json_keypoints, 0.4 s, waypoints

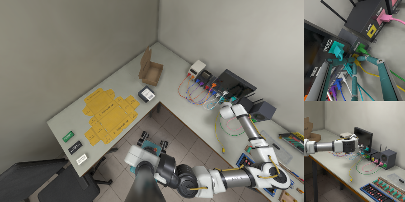R 763 -463 50, 73 -27 -63, -60 18 -78, 10, tips 0 -5 198, 11 10 199, -12 8 200. Base. Camera 156 18 933, 34 16 -93, 42 -91 0
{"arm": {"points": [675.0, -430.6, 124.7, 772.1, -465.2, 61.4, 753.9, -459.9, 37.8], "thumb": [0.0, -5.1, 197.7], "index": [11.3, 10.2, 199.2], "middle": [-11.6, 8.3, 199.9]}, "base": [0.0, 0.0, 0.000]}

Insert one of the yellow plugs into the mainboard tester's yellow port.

{"arm": {"points": [684.1, -436.7, 127.3, 777.7, -470.4, 59.5, 765.6, -466.7, 44.0], "thumb": [0.0, -8.2, 198.8], "index": [7.1, 4.5, 198.0], "middle": [-5.3, 3.5, 197.9]}, "base": [-0.1, -0.3, 0.001]}
